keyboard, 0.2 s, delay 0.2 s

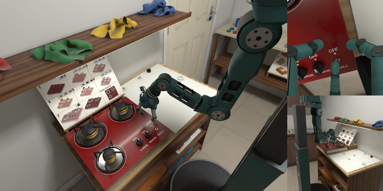R -6 706 621, 0 100 2, 99 0 -12, 49, tips 0 -33 152, 28 16 152, -28 16 152. Base. Camera 834, -4 67 74, 100 6 0

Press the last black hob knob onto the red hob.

> a3 f6 w42 e5 l1
